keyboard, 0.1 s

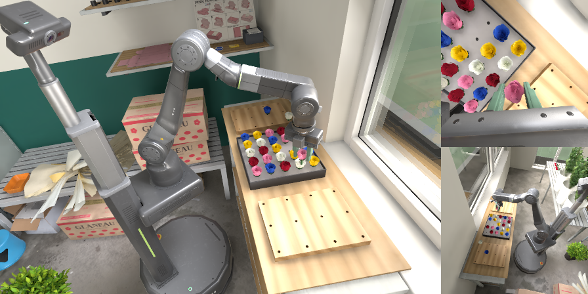R 214 597 665, 7 99 9, 79 0 -61, 35. Base. Camera 751, -8 62 78, 99 12 0

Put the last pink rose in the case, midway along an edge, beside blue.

> d7 w22 x2
